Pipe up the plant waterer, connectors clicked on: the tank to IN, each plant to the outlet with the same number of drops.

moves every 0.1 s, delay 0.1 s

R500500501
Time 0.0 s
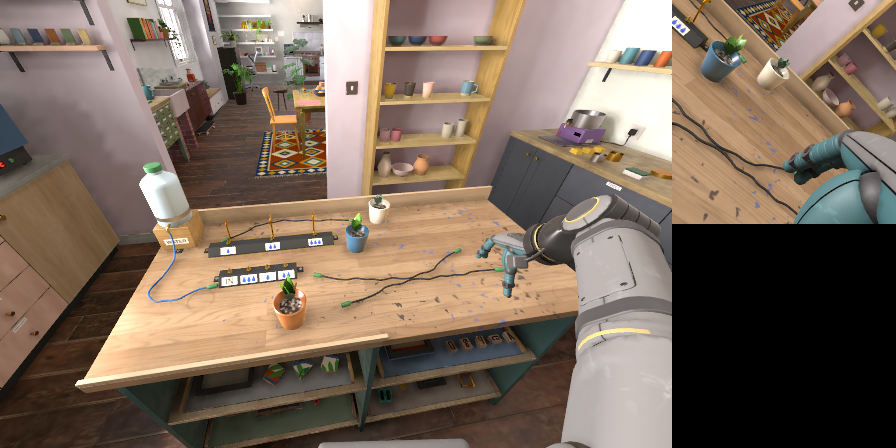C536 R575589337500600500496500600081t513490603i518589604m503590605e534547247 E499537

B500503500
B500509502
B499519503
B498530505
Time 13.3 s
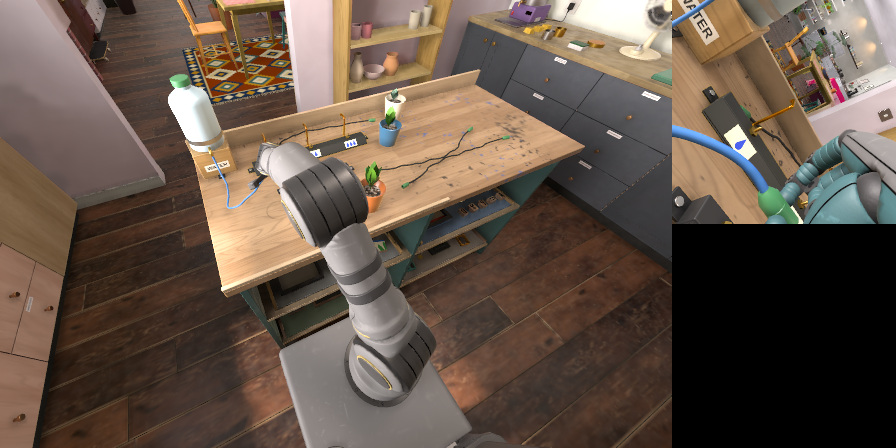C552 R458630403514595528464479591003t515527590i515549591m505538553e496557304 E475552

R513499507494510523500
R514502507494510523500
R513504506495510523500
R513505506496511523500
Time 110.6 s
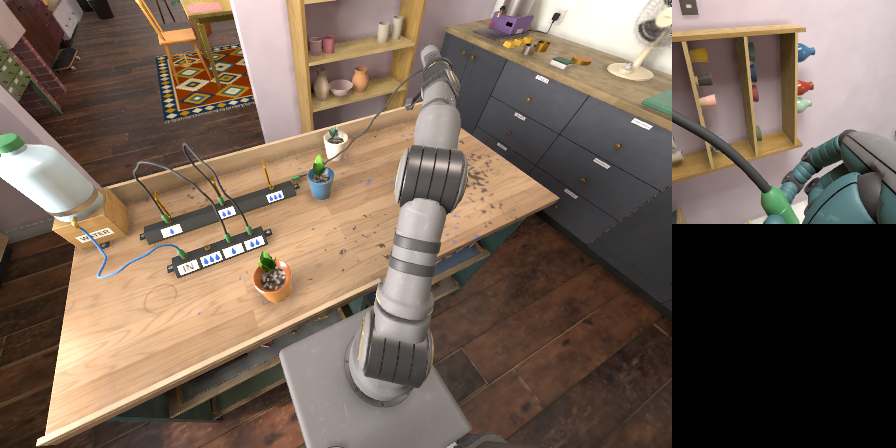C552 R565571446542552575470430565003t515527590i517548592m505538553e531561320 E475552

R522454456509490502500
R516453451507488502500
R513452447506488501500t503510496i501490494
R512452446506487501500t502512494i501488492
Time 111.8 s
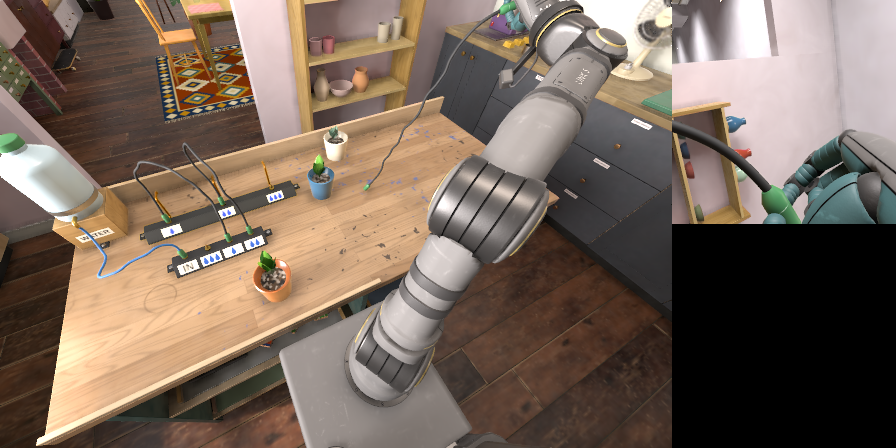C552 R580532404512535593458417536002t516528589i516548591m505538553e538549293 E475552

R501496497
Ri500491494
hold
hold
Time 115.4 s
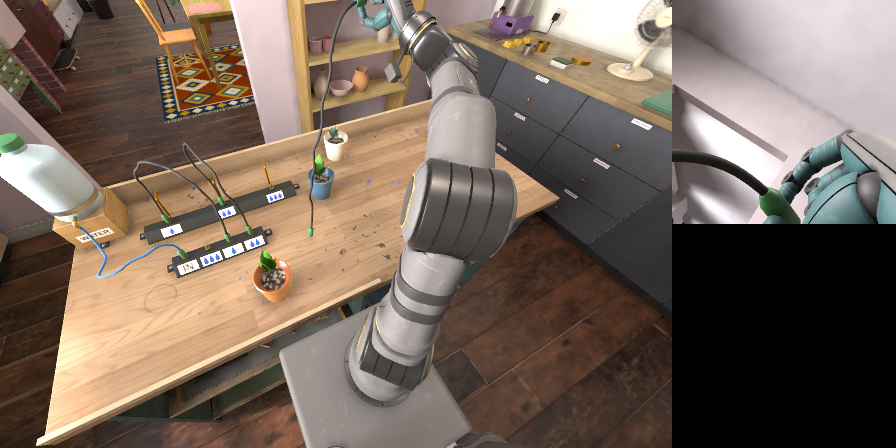C552 R510529401428521566489402519003t515527590i517548592m505538553e529547291 E475552

R451544502482487512500
R451547503481489512500i500491494
R452549503480490511500
R453551503479491511500
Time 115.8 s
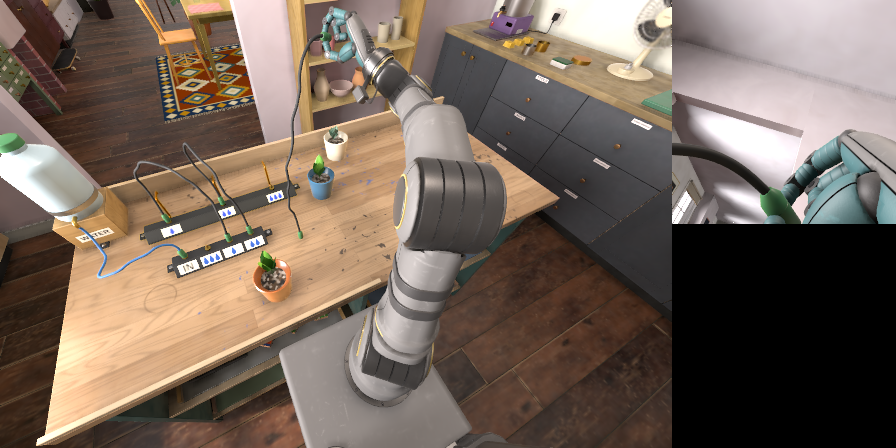C552 R493543400416521551498407536003t515527590i515548591m505538553e527547293 E475552

R454553503479492511500
R456555503478494511500
R459558503478496510500
R462561503477497509500
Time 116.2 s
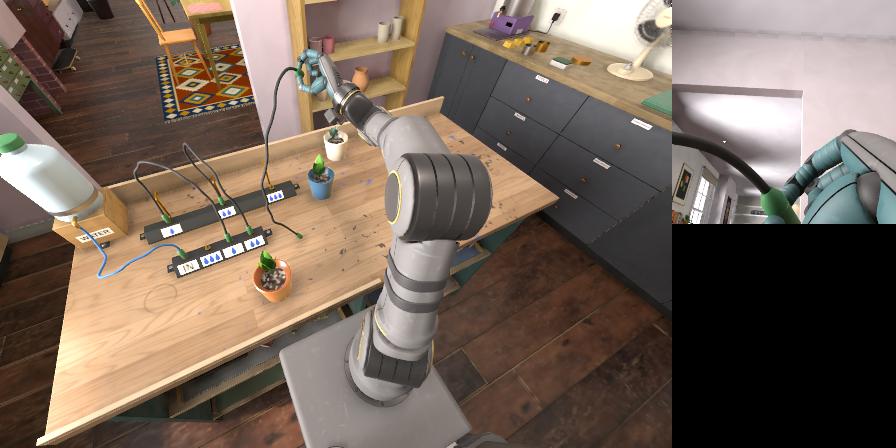C552 R477562401409520537506420559003t515527590i515548591m505538553e526548297 E475552

R466563504477499508500t502510496
R469565504476500508500t502509496i502492496e499510523
R471566505476502507500
R473566504477503507500
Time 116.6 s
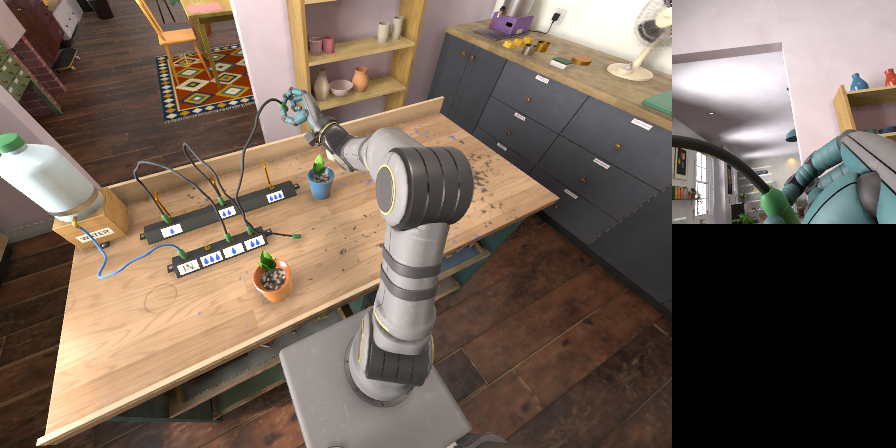C552 R467579402407520531511435575003t516527590i515548591m505538553e525551303 E475552

R474565504478503506500i501491495
R475564504479504506500
R477562504480505506500t502511495i501489493
R479561504481507506500t502513493i501487491
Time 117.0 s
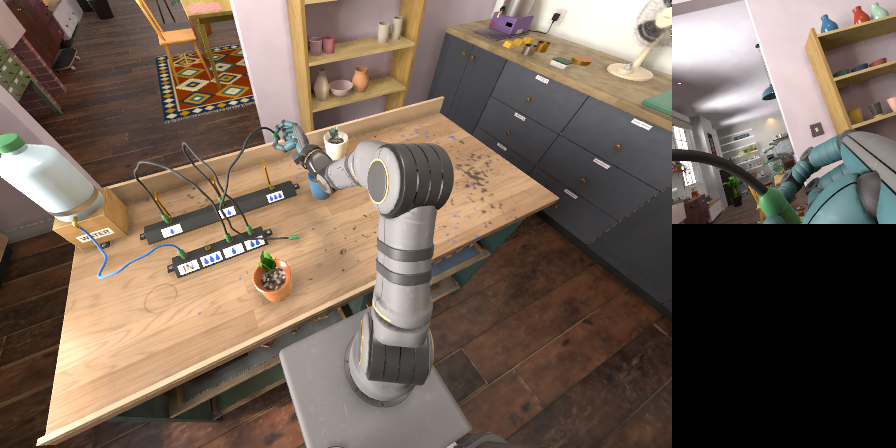C552 R458600403406520528518457589003t516527590i517548592m505538553e524556312 E475552

R480559504482508506500t502515492i502486490
R481558504483509506500t503517490i504485489
R482557504483509506500t503519490i504483488
R482554503484508505500t503519489i504482487
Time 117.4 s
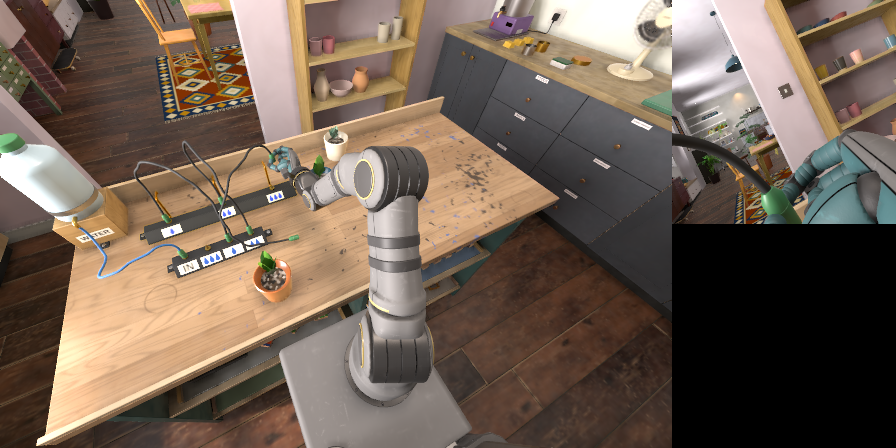C552 R451622404408520532528479594002t516528589i515548591m505538553e520563320 E475552

R484549503486507505500t502517491i504484489
R487540502488506504500
R491530502491505503500t502512494i503488492m500501499
R494520501494504502500t501508497i502491495
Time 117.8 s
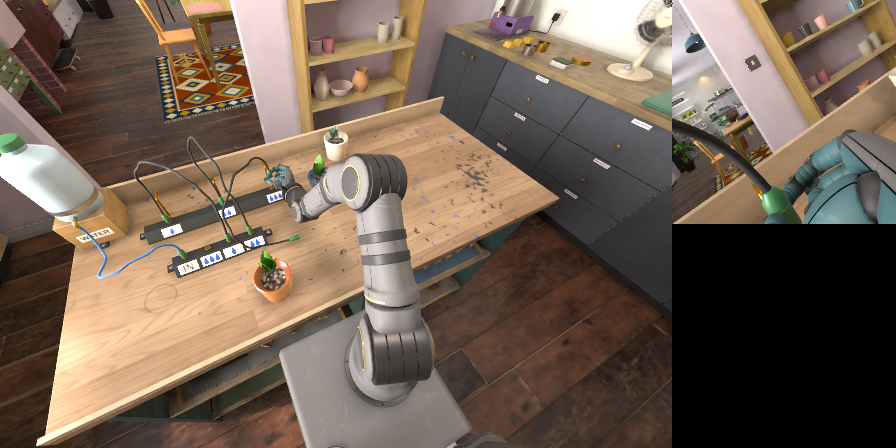C552 R446637405409520536536496593002t516528589i515548591m505538553e516572327 E475552

R497511501t501507497i502492495
Rt501508497
R500501500499500500500
hold
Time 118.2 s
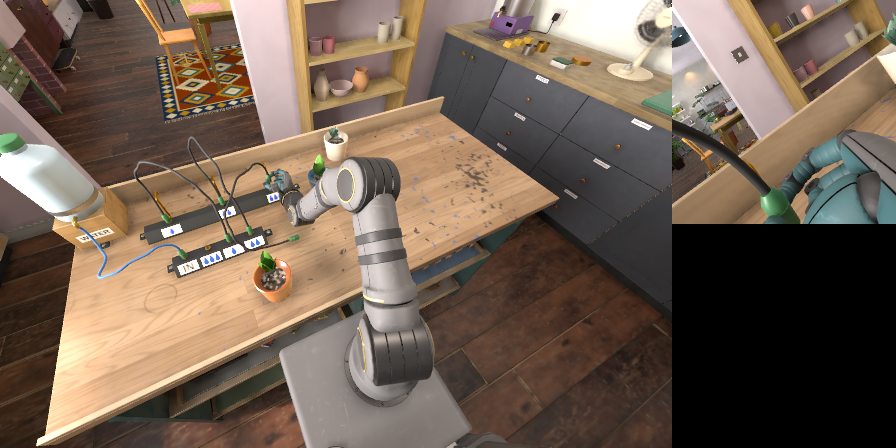C552 R444641405410521538539500592004t515527590i517548591m505538552e514575329 E475552

hold
hold
hold
hold
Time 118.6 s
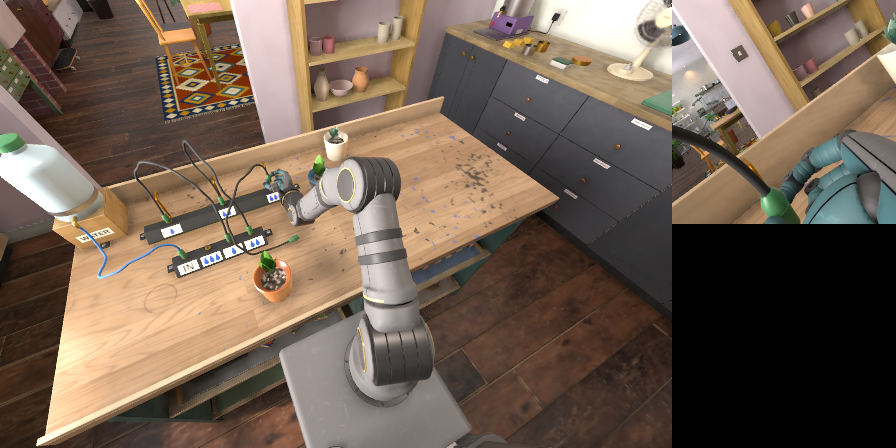C552 R444641405410521538539500592004t515527590i517548591m505538552e514574329 E475552

hold
hold
R501502500
R501505500
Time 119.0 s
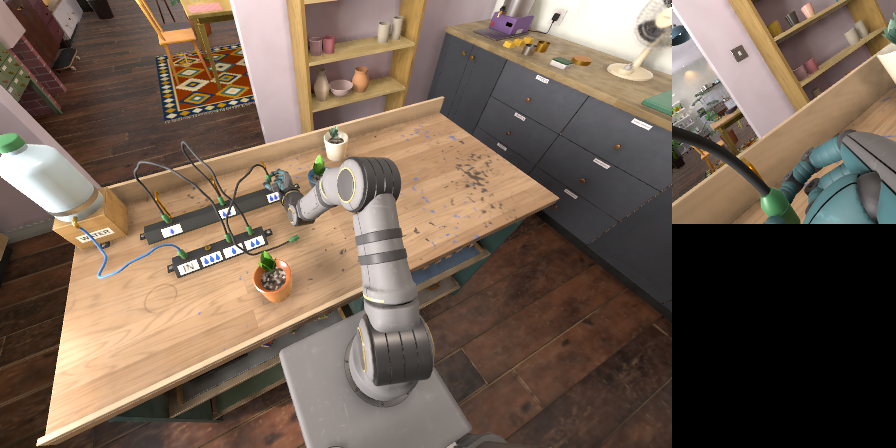C552 R444641405410521538539500592004t515527590i517548591m505538552e514574329 E475552

R502508499
R502510499
R501511499
R501511500
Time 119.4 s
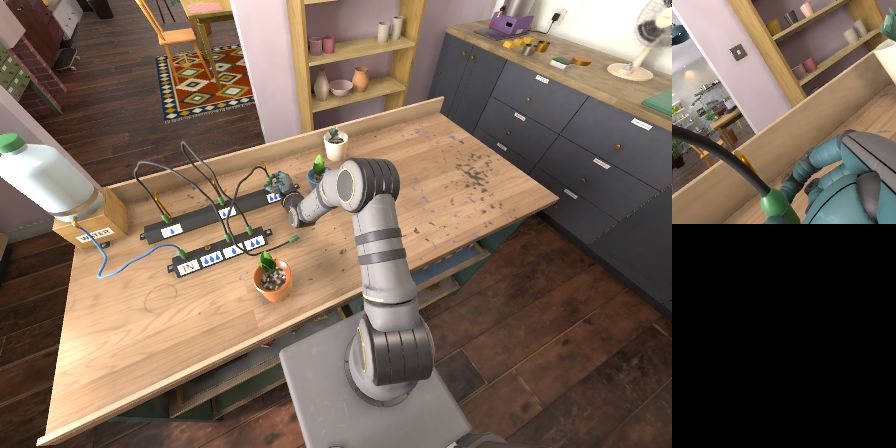C552 R445644405410521538539500592004t515527590i517548591m505538552e514576329 E475552

R500511500
R500510501
R500510501
R500510501
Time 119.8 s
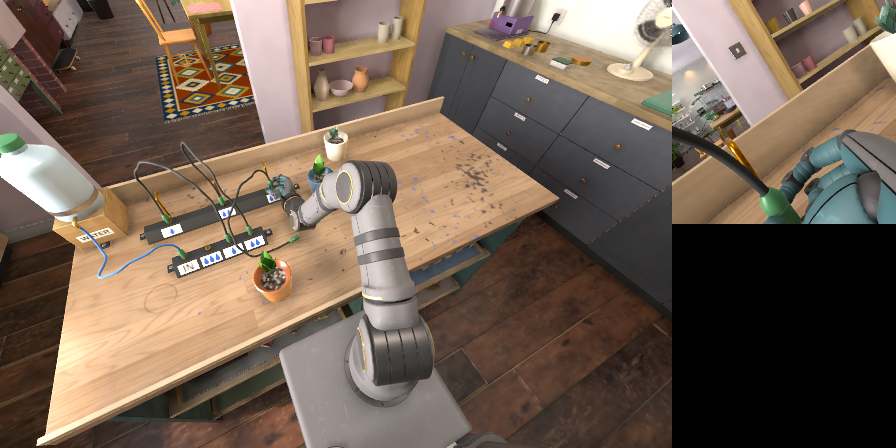C552 R445647405410521538539500592004t515527590i517548591m505538552e513578331 E475552

R500509500t502511495i501490494m500499501
R500508500t502513494i501488493
R500507500t501516492i502486492
Rt501517491i503485490
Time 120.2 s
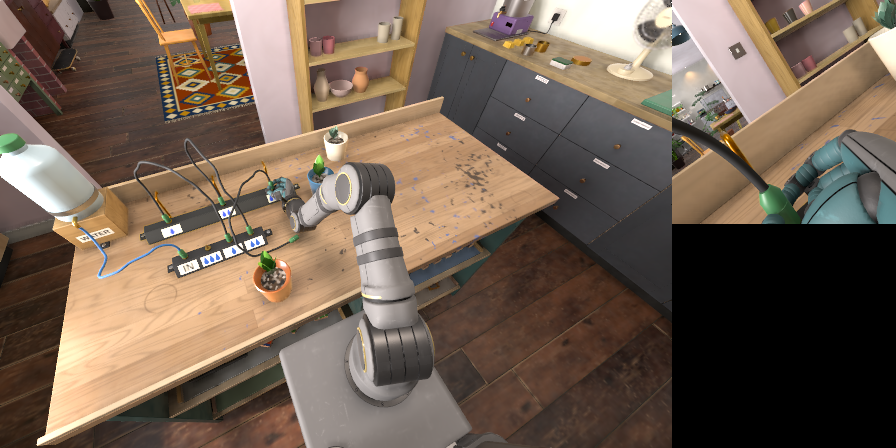C552 R445648406410520538539500592003t517527589i516548591m505538553e513580332 E475552

Rt502519490i504483489
Rt502519489i504482487
hold
Rt501519489
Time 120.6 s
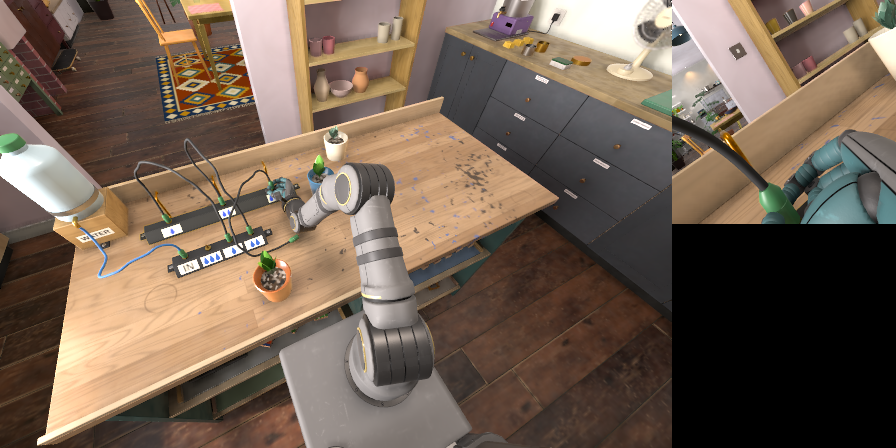C552 R444649406410520538539499592002t517528589i516548591m505537553e513580332 E475552

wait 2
R501508500
R501509500
hold
R501506500
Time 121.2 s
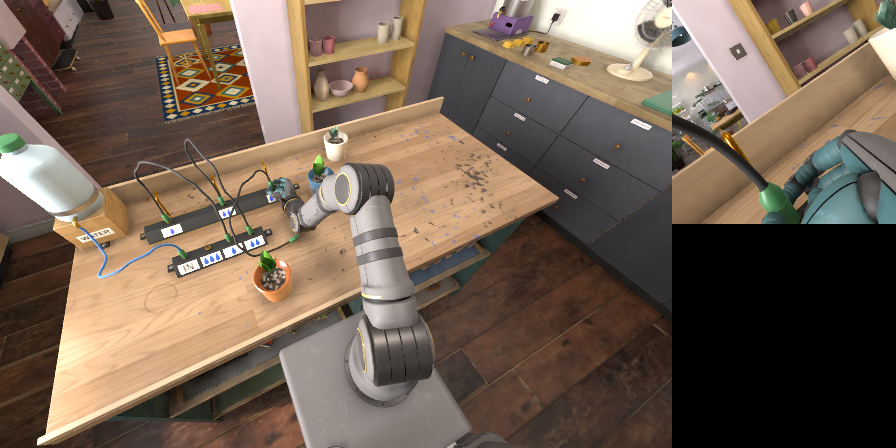C552 R444649406410520538539499592002t517528589i516548591m505538553e512580333 E475552

R501500500
R501497500
hold
hold
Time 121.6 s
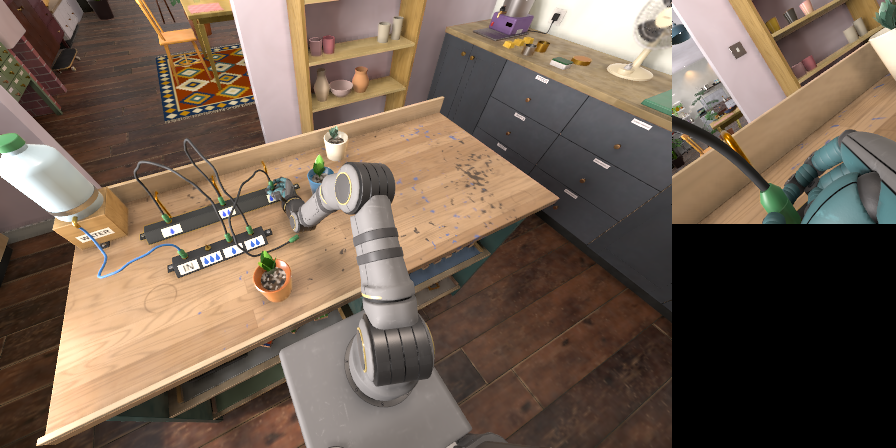C552 R445648405410521538539500592002t516528589i515548591m505538553e513579332 E475552

hold
Rt501515492i503484490
Rt501511494i503488493m500501499
Rt501507496i502491495
hold
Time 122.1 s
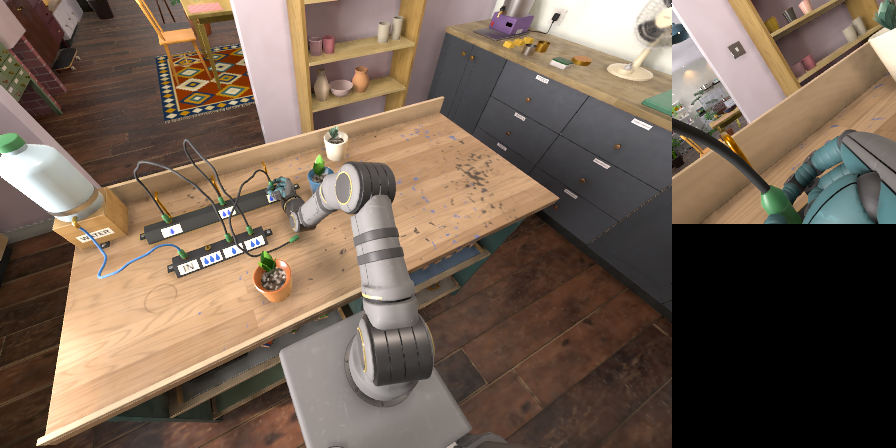C552 R445648405410521538539500592002t515528589i515548591m505538553e513579331 E475552

hold
hold
R501499500
hold
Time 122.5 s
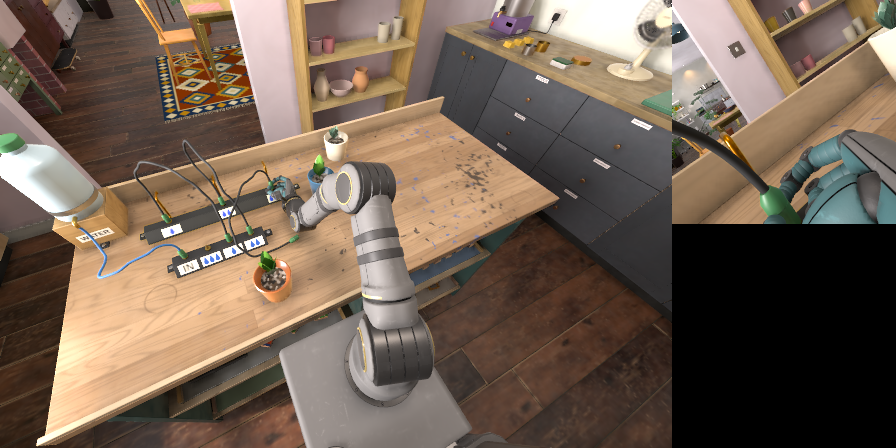C552 R445648405410521538539500592004t516527589i517548591m505538552e513579331 E475552

hold
Rt501507498i500493496
Rt500502499i499498499
Rt500499500i500501500
hold
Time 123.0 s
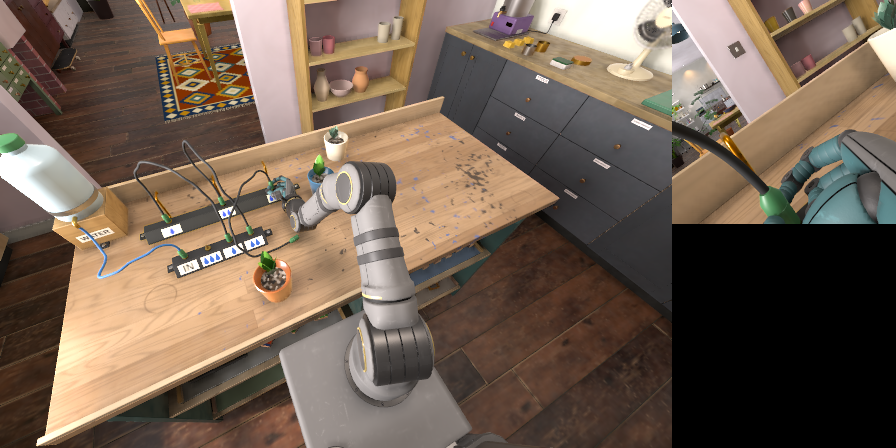C552 R445648405410521538539500592005t515526590i517549592m505538552e513579331 E475552

Rt500498500i500501500
Rt500497500i500502500
Rt500494501i500507500m500499502
Rt499495500i499507499m500498506
Rt499499501i498505500m500499507
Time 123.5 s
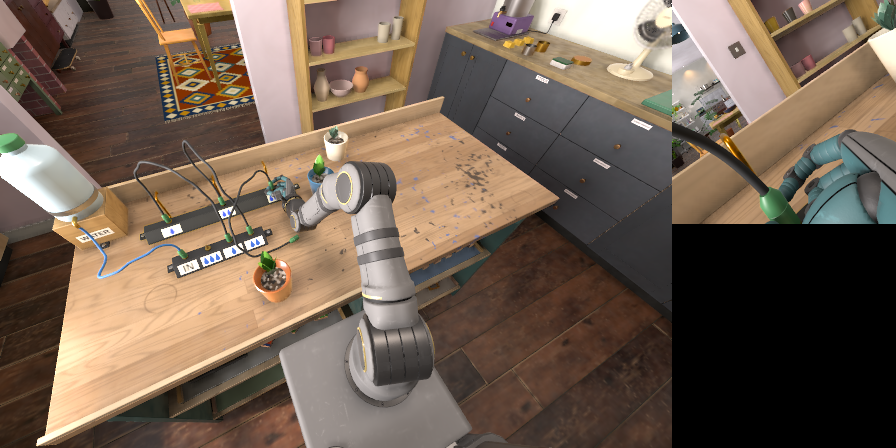C552 R445648405410521538539500592012t515521590i517554592m505538553e513579331 E475552

Rm500499506
Rt500502500m500500505
R503499499i499500500
R506498498
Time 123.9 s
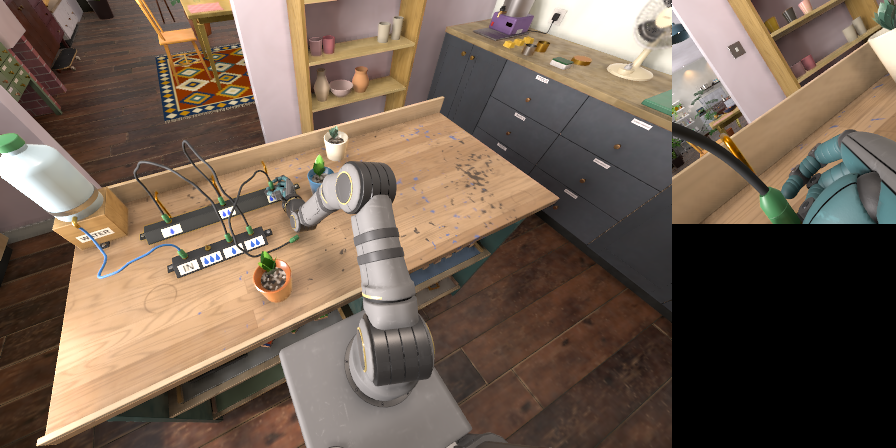C552 R445648405410521538539500592013t514522591i515557592m505536561e513579331 E475552

R511496494500500499500m500500501
R515494491500499498500
R518492484500498495500
R518491478501497492500
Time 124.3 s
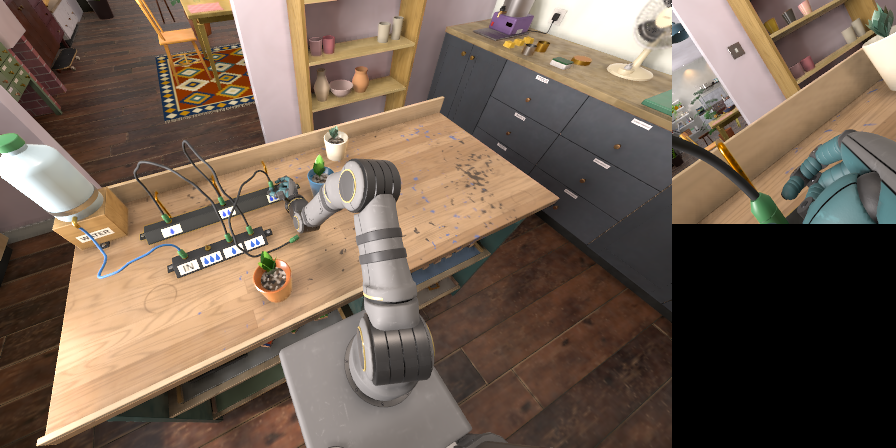C552 R448647403410522537538500592012t515522590i514557592m505536562e515577330 E475552

R515491471501495488500
R511492467501493484500
R506493464501491480500
R503494462501489478500
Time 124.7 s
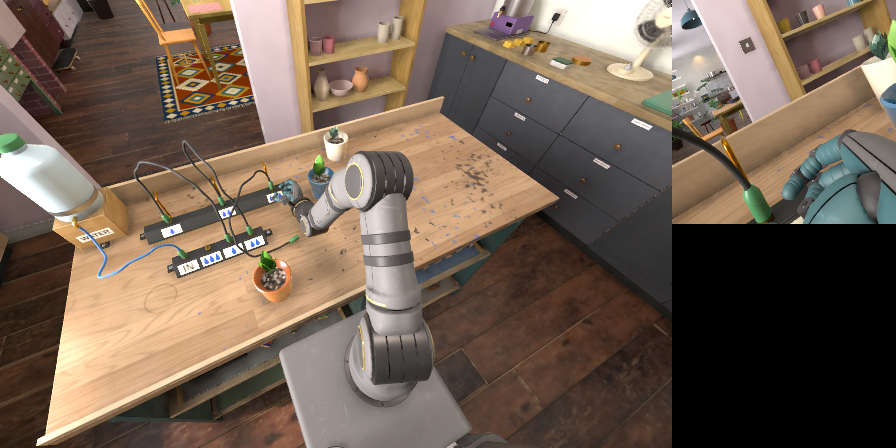C552 R453645394412534533533494594012t515522590i514557592m505536562e517569325 E475552

R502494462502489478500
R502495463503488478500
R503495465505488478500
R504495468506488478500t500498500i500501500
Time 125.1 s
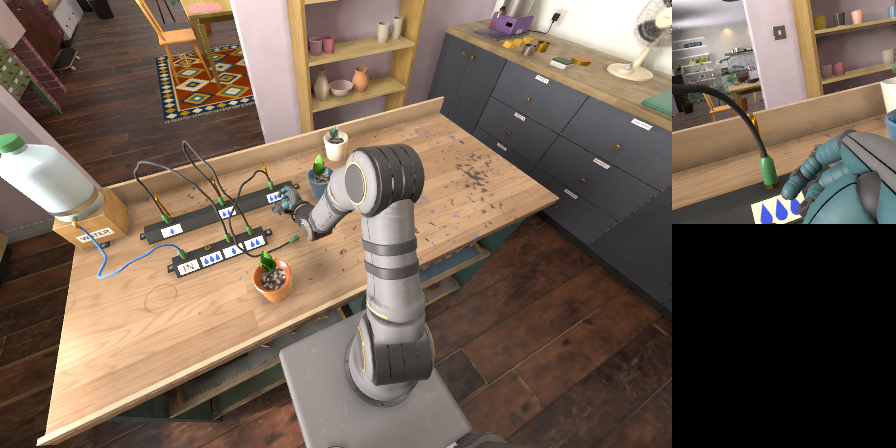C552 R454643382419553524519485597012t515522590i514557592m505536562e516559316 E475552

R506495471506488478500
R508495475507488479500
R510496481507489479500
R512496486508489478500
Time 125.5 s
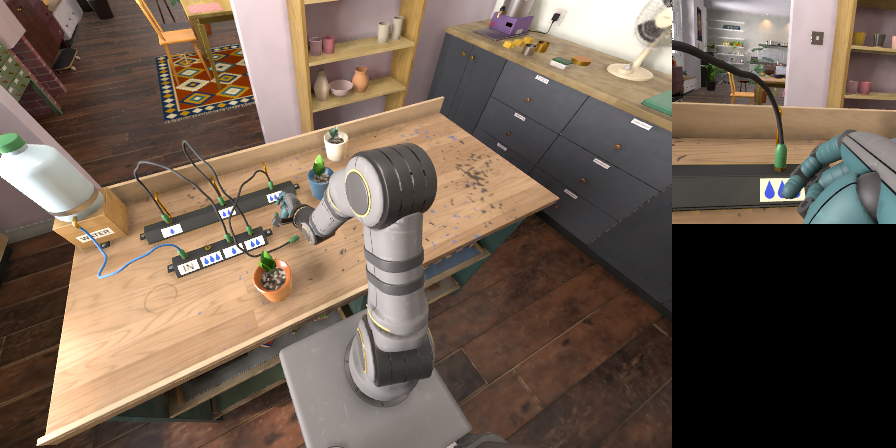C552 R456642373431570519501475597014t515520590i514558592m505536562e516553306 E475552

R513496491508490478500
R516497495508490478500
R516497497508490478500
R517498498508490478500
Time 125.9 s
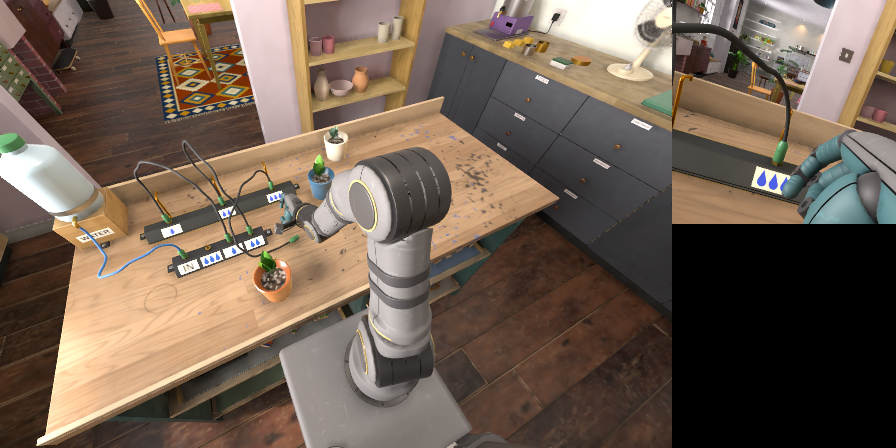C552 R461642369447583519483468593014t515520590i514558592m505536562e517550299 E475552

R517498499508490478500
R517498500508489478500
R516499499507489479500
R514500498507488479500
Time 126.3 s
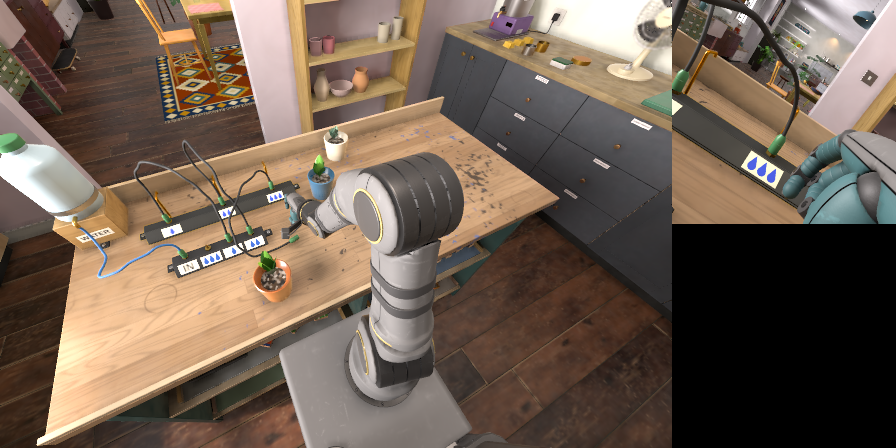C552 R467642369466592522465466587014t515520590i514558592m505536562e518548294 E475552

R511501495506487479500
R508502493505486479500
R504504490505485480500
R501505488504484481500
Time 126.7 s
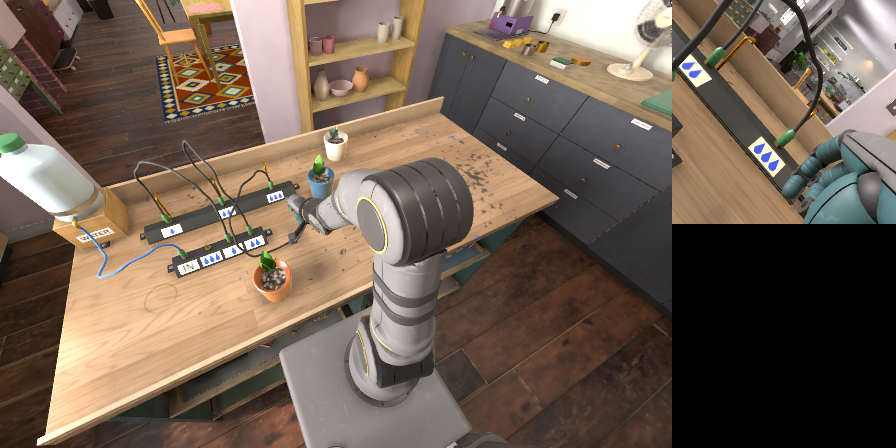C552 R471642368483595525448470580014t515520590i514558592m505536562e519547290 E475552

R499506485504483482500
R497506484504482483500
R496506482504482484500
R495506482503482485500
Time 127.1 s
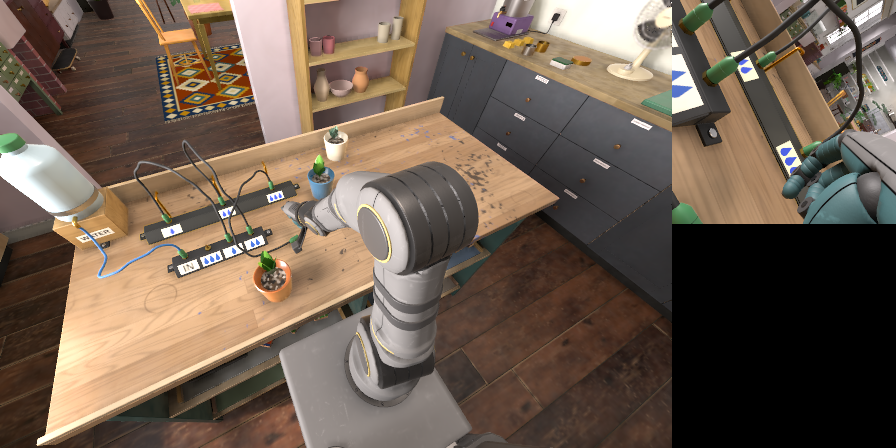C552 R471644363499596529427480565014t515520590i514558592m505536562e519546288 E475552

R495506484503484487500
R495505487502486489500
R496504490502490492500
R497503493501493494500
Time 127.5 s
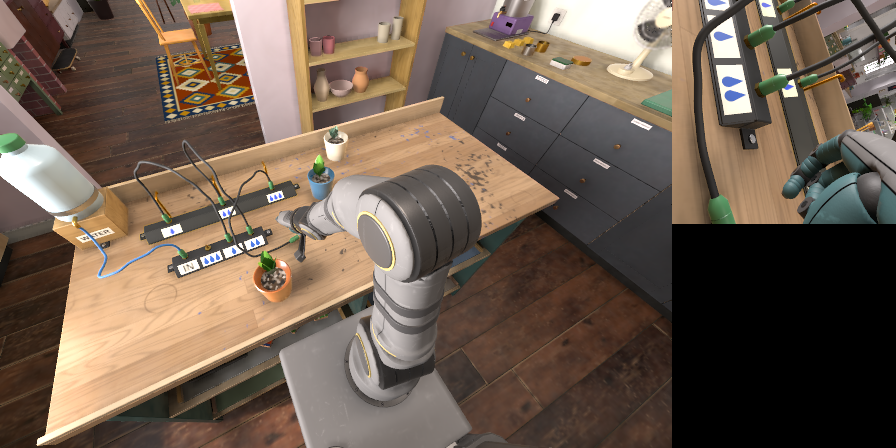C552 R470646358507594532414489550014t515520590i514558592m505536562e519546286 E475552

hold
hold
hold
hold
R501504502500499500500
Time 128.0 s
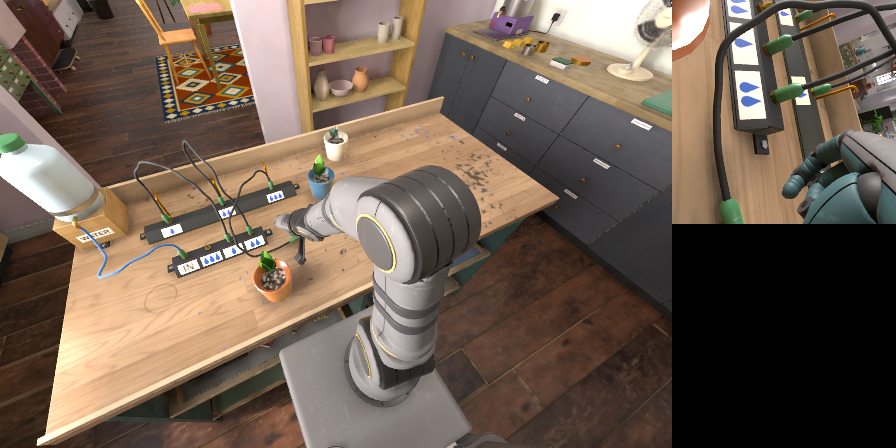C552 R470646356510594533412492546014t515520590i514558592m505536562e518546286 E475552

R501509502
R501517504501499499500
R501523505502499499500
R501525505
